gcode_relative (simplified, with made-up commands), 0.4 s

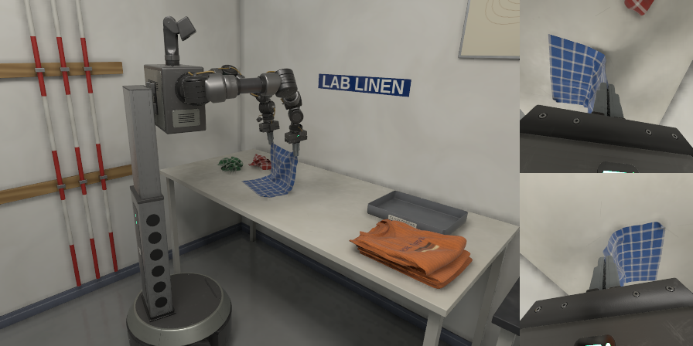R 638 -131 227, 11 7 -99, -99 0 -11, 2. L 640 137 227, 11 -7 -99, 99 0 11, 2. Base. Camera -388 -1642 736, 45 83 -32, 88 -47 1

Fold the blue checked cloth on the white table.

T1 G91 G1 X22.2 Y-3.9 Z-22.2 A-0.1 B-0.6 C0.1 S0.0
T2 G91 G1 X22.4 Y-4.6 Z-22.4 A-0.1 B-0.6 C0.0 S0.2
